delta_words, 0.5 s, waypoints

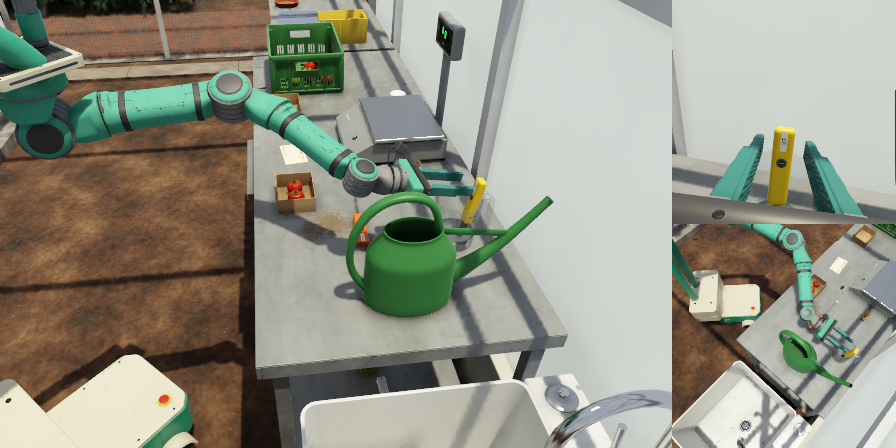R 315 737 1098, 95 21 23, 22 3 -97, 52. Camera 1826, 0 62 79, 100 0 0

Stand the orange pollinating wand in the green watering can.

R left 62 up 30 near 6 tipaway 17 cw 5 tipleft 20 open 4
